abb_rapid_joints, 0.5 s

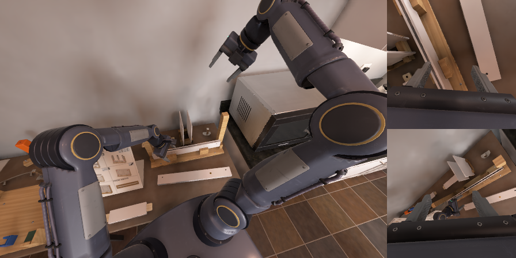R joints -19 -4 -29 69 -2 84 -146, 430 -374 1365, 50 21 -84, -63 -58 -52, 80. L joints -32 58 -3 88 3 40 72, 448 -109 933, -7 -30 -95, -70 70 -17, 79. Torso joints 586. Base. Head -29 49. Camera 41 -39 1597, 58 -32 -75, -48 -88 0
T_ROB_R: MoveAbsJ [-18.7,-4.2,-28.8,69.3,-1.9,83.7,-145.9], vmax, fine, tool0;
T_ROB_R: g_MoveTo 79.8;
T_ROB_L: MoveAbsJ [-31.7,57.5,-2.5,87.7,2.9,39.5,72.4], vmax, fine, tool0;
T_ROB_L: g_MoveTo 78.9;
Set_torso [585.5];
Set_base [0.0,0.0,0.0];
Set_head [-28.6,48.7];

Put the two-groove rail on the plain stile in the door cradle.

T_ROB_R: MoveAbsJ [-18.7,-4.3,-28.8,69.3,-1.9,83.7,-145.9], vmax, fine, tool0;
T_ROB_L: MoveAbsJ [-12.5,49.0,9.6,103.7,-7.5,32.3,34.0], vmax, fine, tool0;
Set_head [-28.7,48.6];
